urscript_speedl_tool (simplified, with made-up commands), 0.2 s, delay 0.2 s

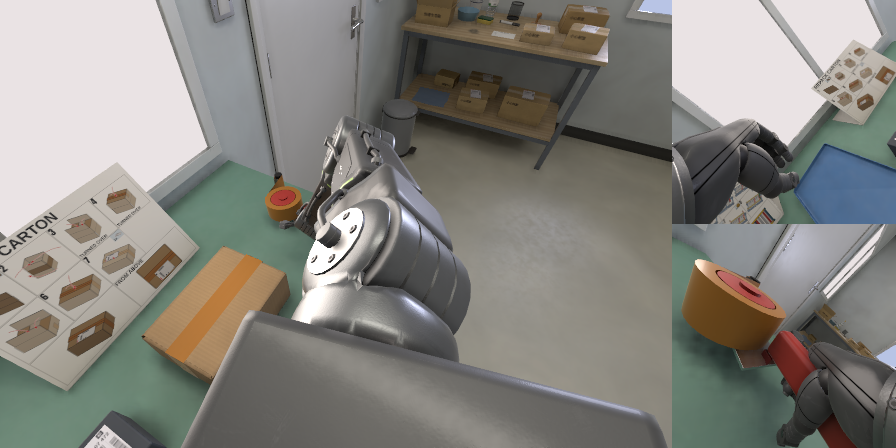R -53 728 640, -1 98 20, 15 -19 97, 11, tips -9 3 101, 19 29 72, 4 26 68, -7 22 66, -17 27 62. L -494 391 -198, -21 96 20, 69 29 -66, 14, tips 13 -26 104, 18 -52 105, 3 -53 105, -11 -53 102, -23 -55 92. Base. Head -75 49. Camera 1578, 0 75 66, 100 0 0

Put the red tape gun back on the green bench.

right: speedl(in_tool([-0.002, -0.014, 0.003, -0.01, 0.00, 0.00]), a=5)
right: rq_move(255)
right: set_thumb([0.000, 0.000, 0.000])
right: set_index([0.000, 0.000, 0.000])
right: set_middle([0.000, 0.000, 0.000])
right: set_ring([0.000, 0.000, 0.000])
right: set_little([0.000, 0.000, 0.000])
left: speedl(in_tool([-0.011, 0.009, -0.001, 0.00, 0.00, 0.00]), a=5)
left: rq_move(210)
left: set_thumb([0.000, 0.000, 0.000])
left: set_index([0.000, 0.000, 0.000])
left: set_middle([0.000, 0.000, 0.000])
left: set_ring([0.000, 0.000, 0.000])
left: set_little([0.000, 0.000, 0.000])
set_base([0.000, 0.000, 0.00])
set_head([0.00, 0.00])
